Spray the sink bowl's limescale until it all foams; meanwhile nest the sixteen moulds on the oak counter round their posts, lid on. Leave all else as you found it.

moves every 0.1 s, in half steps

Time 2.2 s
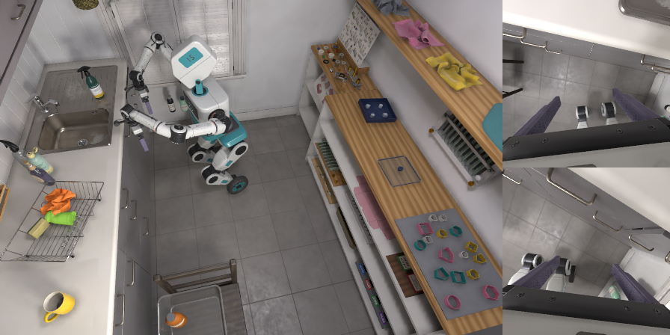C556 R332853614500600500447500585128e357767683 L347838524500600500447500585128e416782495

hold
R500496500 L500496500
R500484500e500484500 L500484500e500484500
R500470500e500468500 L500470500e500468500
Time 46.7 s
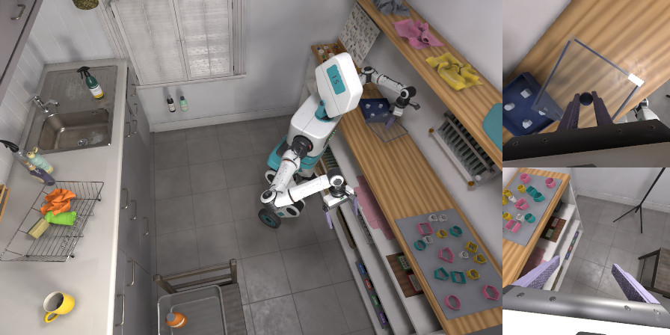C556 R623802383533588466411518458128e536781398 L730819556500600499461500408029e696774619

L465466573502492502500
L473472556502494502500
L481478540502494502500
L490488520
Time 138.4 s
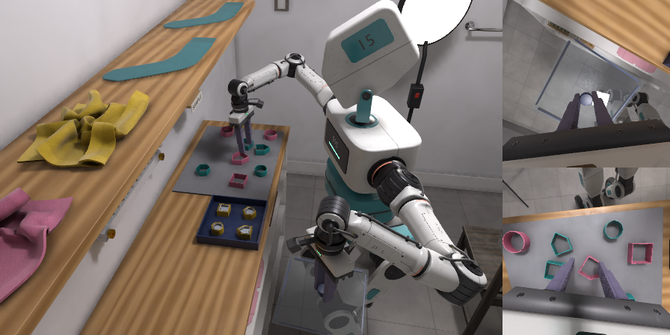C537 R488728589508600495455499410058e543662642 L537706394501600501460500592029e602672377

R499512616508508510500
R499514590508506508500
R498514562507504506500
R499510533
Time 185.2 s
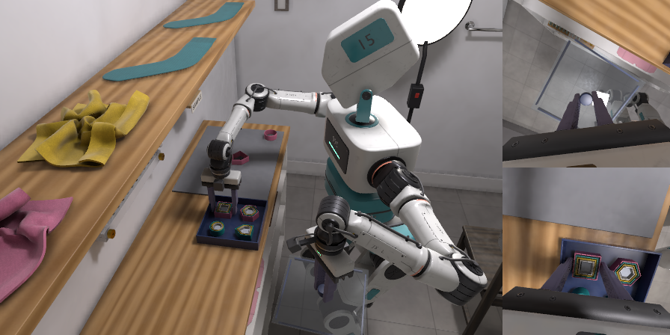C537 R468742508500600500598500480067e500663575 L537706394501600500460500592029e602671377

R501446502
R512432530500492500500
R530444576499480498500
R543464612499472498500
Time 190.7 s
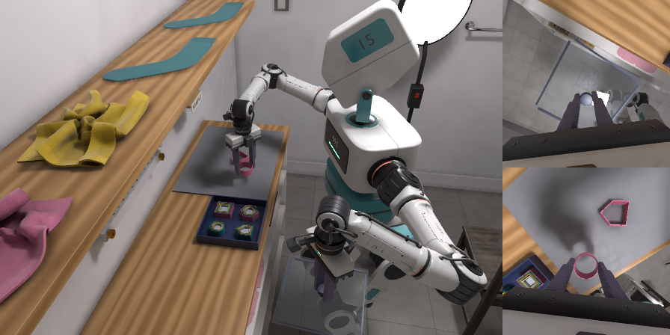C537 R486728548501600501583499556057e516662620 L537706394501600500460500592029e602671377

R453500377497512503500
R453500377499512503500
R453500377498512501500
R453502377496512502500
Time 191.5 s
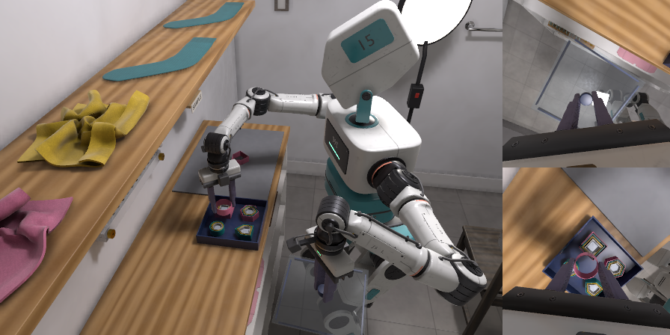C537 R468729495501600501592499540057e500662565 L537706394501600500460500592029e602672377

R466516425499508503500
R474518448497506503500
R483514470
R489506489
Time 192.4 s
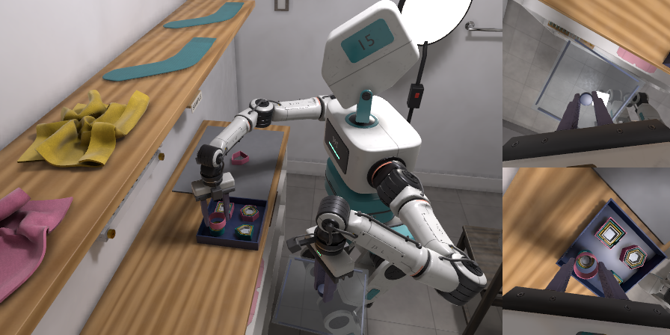C537 R464732485500600499593501537057e503665550 L537706394501600500460500592029e602672377

R496514502502500499500
R492528501
R496534500
R498532501
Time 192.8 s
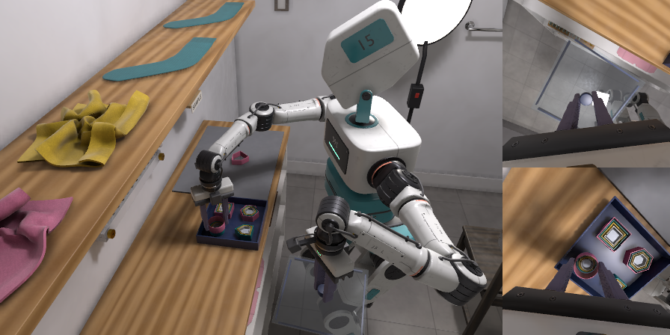C537 R463738485500600500593500537057e503668548 L537706394501600500460500592029e602672377

R500530500
R500528500
R500516500
hold
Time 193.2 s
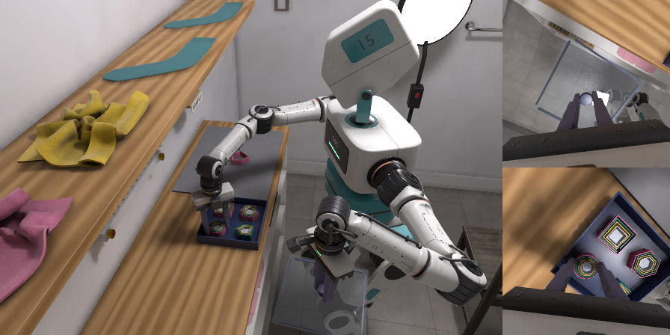C537 R463742485500600500593500537058e503671548 L537706394501600500460500592029e602672377

hold
R500500500500500500510
R500500500500500500509
hold
hold
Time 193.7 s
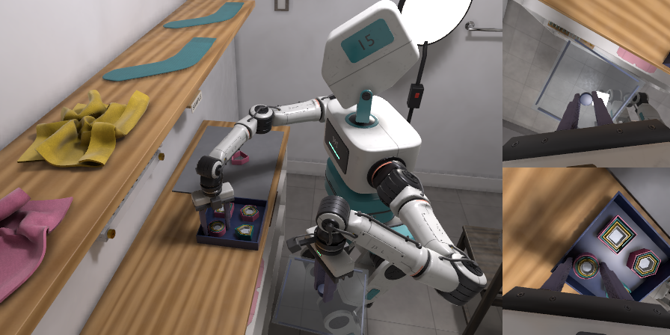C537 R463742485500600500593500537068e503671548 L537706394501600500460500592029e602672377

R500482500
R502446504
R507430532500510500500
R515442578500528500500
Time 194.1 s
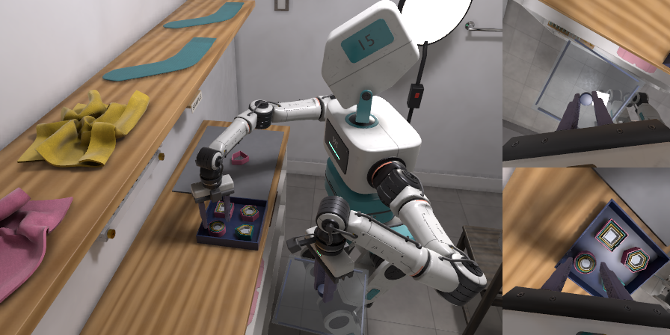C537 R463733488500600500594500534067e502666552 L537706394501600500460500592029e602672377

R520464615499540498500e484460633
R525484631499546498500e496472645
R527496636499548498500
R528502638501548497500
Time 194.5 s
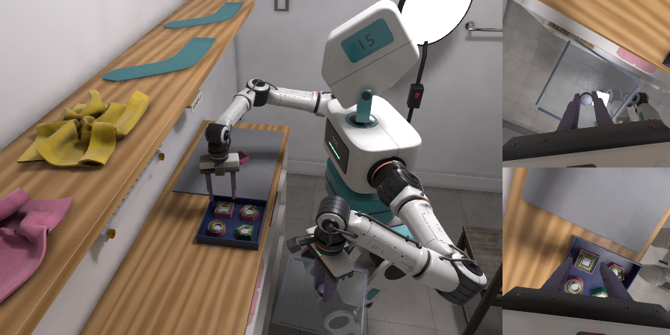C537 R468728514499600499600501502067e501660583 L537706394501600501460500592029e602672377

R528502638501548497500
R527502636501546497500
R527500636501546497500
R528502638501548497500
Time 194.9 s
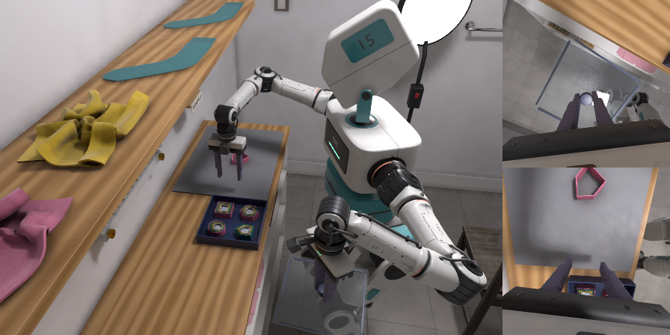C537 R474728544500600499595500468067e510660610 L537706394501600501460500592029e602672377

R528502638502548499500e571506602
R527502636502548499500e579508595
R526504628501544497500
R523510616501540497500
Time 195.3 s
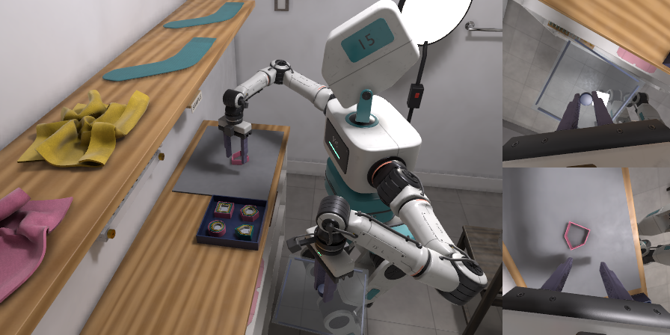C537 R479729573500600499578500437067e527663632 L537706394501600500460500592029e602671377

R518514594502532499500
R512514564502522499500
R507512538502514499500
R503508516
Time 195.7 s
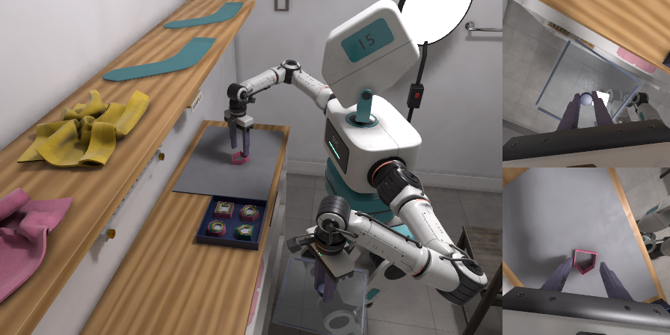C537 R482731588500600499565500424067e537667639 L537706394501600500460500592029e602671377

R502502504
hold
hold
hold
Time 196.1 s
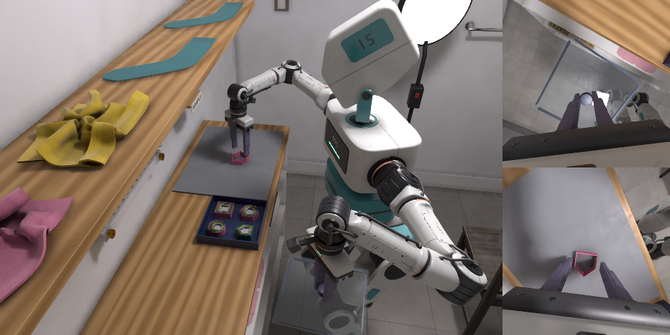C537 R482732588500600500565500424067e537667640 L537706394501600500460500592029e602671377

R498522501
R499542503
R501546502
R500538500
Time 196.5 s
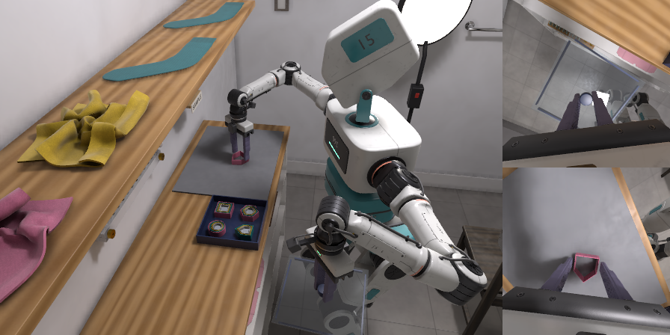C537 R482738589500600500565500424067e537669640 L537706394501600500460500592029e602671377

R500522500
R500506500500500500500
hold
hold
R500500500500500500488
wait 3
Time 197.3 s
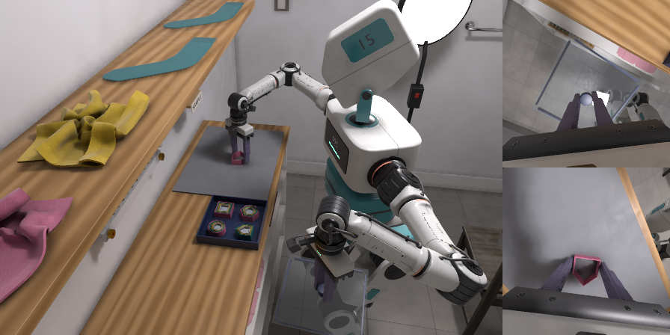C537 R482741589500600500565500424067e537670640 L537706394501600500460500592029e602671377

hold
hold
R500494500
R501468497
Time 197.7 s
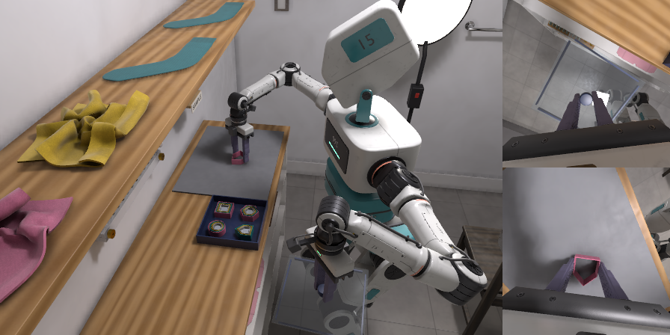C537 R482740589500600500565500424057e537669640 L537706394501600500460500592029e602671377

R500442489500502500500
R502438449500512500500e471468477
R506454406500524500500
R507474382502528499500
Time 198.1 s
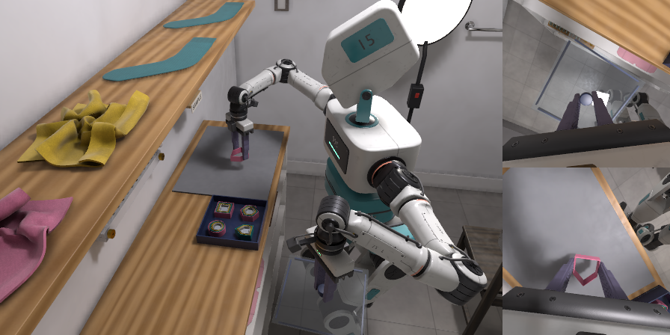C537 R483729574500600500555500416057e531664635 L537706394501600500460500592029e602672377

R508492375500530500500
R508500373500530500500
R508500373498530501500e434474415
R508500373497530499500e440476408
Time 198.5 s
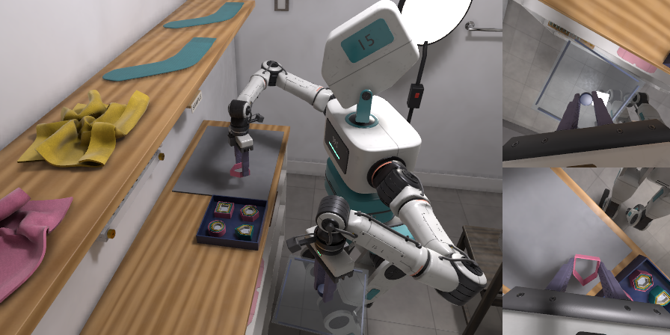C537 R485728547500600501535501406057e516658618 L537706394501600500460500592029e602672377

R506500376498530501500e446480401
R508500375498530501500
R508500375498530501500
R508500373498530501500
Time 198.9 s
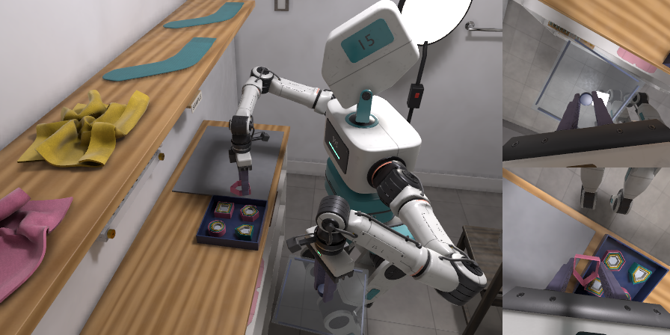C537 R487728519500600501513501401057e505655595 L537706394501600500460500592029e602672377

R508500373498530501500
R506500376498530501500
R505502378498530501500
R506508391498526501500
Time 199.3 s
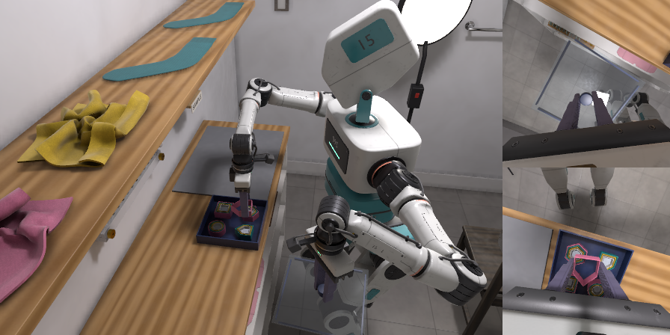C537 R488729492501600501491501400057e502655569 L537706394501600500460500592029e602672377

R506514411498520501500
R502514436498514501500
R500514459498510501500
R500508480
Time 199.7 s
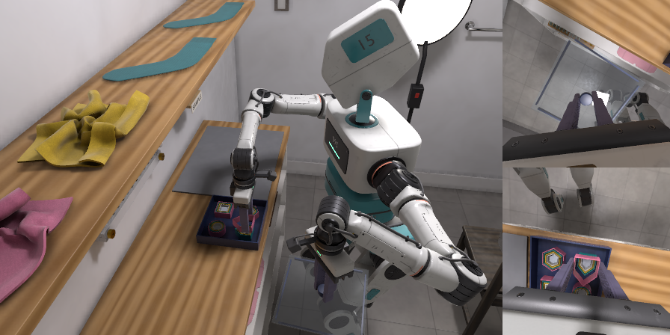C537 R489732480501600500481501402057e504658553 L537706394501600500460500592029e602672377

hold
hold
hold
hold
